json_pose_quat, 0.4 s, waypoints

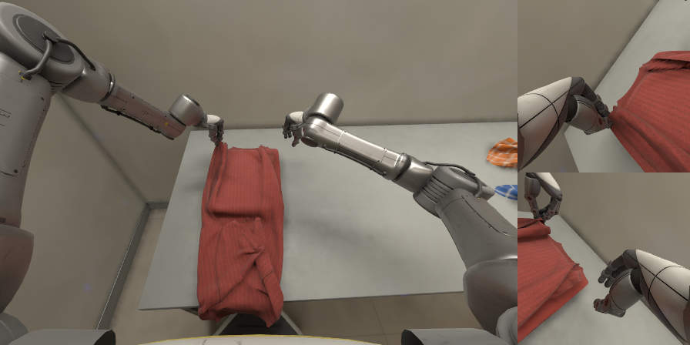R 728 -125 962, 9 3 -100, 93 35 10, 33, tips 15 26 134, 25 75 135, 7 75 135, -11 75 131. L 778 174 912, 1 3 -100, -91 41 0, 0, tips 17 -41 135, 22 -57 136, 7 -56 136, -11 -52 131. Base. Head 0 49. Camera 135 0 1445, 66 0 -75, 0 -100 0
{"right": {"position": [0.728, -0.125, 0.962], "rotation": [0.027, 0.570, 0.820, 0.040], "gripper": 0.033, "thumb": [0.015, 0.026, 0.134], "index": [0.025, 0.075, 0.135], "middle": [0.007, 0.075, 0.135], "ring": [-0.011, 0.075, 0.131]}, "left": {"position": [0.778, 0.174, 0.912], "rotation": [0.015, -0.542, 0.840, 0.011], "gripper": 0.000, "thumb": [0.017, -0.041, 0.135], "index": [0.022, -0.057, 0.136], "middle": [0.007, -0.056, 0.136], "ring": [-0.011, -0.052, 0.131]}, "base": [0.000, 0.000, 0.000], "head": [-0.001, 0.849]}

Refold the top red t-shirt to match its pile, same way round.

{"right": {"position": [0.728, -0.126, 0.962], "middle": [0.006, 0.075, 0.135]}, "left": {"position": [0.783, 0.140, 0.904], "rotation": [0.061, -0.570, 0.818, 0.045], "thumb": [0.021, -0.070, 0.122], "index": [0.021, -0.041, 0.129], "middle": [0.006, -0.046, 0.131]}, "head": [0.000, 0.849]}
